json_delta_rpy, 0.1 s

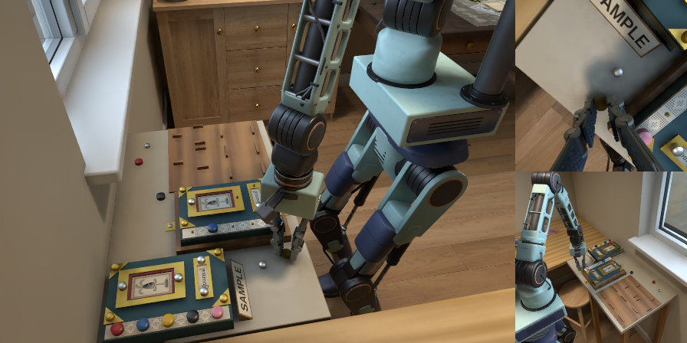R 352 260 20, 1 0 -100, 85 -52 1, 18. Base. Camera 509 729 632, -16 -75 -65, -98 21 0

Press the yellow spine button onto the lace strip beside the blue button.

{"arm": {"position": {"x": 0.0, "y": 0.0, "z": 6.3}, "grip": 0.00}}
